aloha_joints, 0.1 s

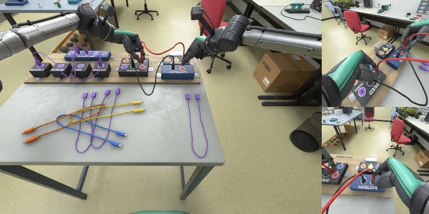R joints 104 44 -99 94 60 -43 91, 660 -92 89, 15 52 -84, 97 -26 1, 0, tips 13 36 125, 16 58 126, 6 45 63, -10 43 56, -22 42 52. L joints 100 26 -99 47 138 -54 -15, 683 80 81, -28 -47 -84, -86 51 -1, 0, tips 14 -36 125, 16 -58 126, 7 -45 64, -10 -43 57, -22 -42 51. Torso joints 199. Base. Head 0 40. Camera 162 0 401, 64 0 -77, 0 -100 0
[1.750, 0.454, -1.721, 0.816, 2.404, -0.942, -0.265, 0.00, 0.014, -0.036, 0.125, 0.016, -0.058, 0.126, 0.007, -0.045, 0.064, -0.010, -0.043, 0.057, -0.022, -0.042, 0.051, 1.813, 0.775, -1.735, 1.634, 1.053, -0.743, 1.581, 0.00, 0.013, 0.036, 0.125, 0.016, 0.058, 0.126, 0.006, 0.045, 0.063, -0.010, 0.043, 0.056, -0.022, 0.042, 0.052, 0.199, 0.000, 0.000, 0.000, 0.000, 0.697]

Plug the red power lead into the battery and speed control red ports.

[1.744, 0.446, -1.719, 0.796, 2.407, -0.954, -0.270, 0.00, 0.015, -0.047, 0.122, 0.017, -0.047, 0.123, 0.007, -0.044, 0.063, -0.010, -0.043, 0.057, -0.022, -0.042, 0.052, 1.808, 0.773, -1.736, 1.631, 1.049, -0.739, 1.582, 0.00, 0.015, 0.046, 0.122, 0.017, 0.047, 0.123, 0.006, 0.045, 0.063, -0.011, 0.043, 0.056, -0.022, 0.042, 0.052, 0.199, 0.000, 0.000, 0.000, 0.003, 0.695]
